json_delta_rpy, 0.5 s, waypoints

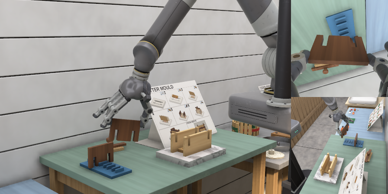R 447 384 200, 31 14 -94, 11 98 19, 109, tips 0 -69 176, 30 95 176, 0 63 178, -30 108 171. Base. Camera -771 1083 533, 83 -53 -17, -54 -84 0

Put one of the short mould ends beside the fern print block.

{"arm": {"position": {"x": 5.0, "y": -110.3, "z": 39.0}, "rotation": {"roll": 5.6, "pitch": 10.1, "yaw": -30.7}, "grip": 0.61, "thumb": {"thumb_x": 0.0, "thumb_y": 36.9, "thumb_z": -1.9}, "index": {"index_x": 0.0, "index_y": 0.6, "index_z": -0.1}, "middle": {"middle_x": 0.0, "middle_y": -54.5, "middle_z": -11.0}, "ring": {"ring_x": 0.0, "ring_y": 0.7, "ring_z": -0.4}}, "base": {"forward": -0.1, "left": 0.0, "turn_left": 0.0}}
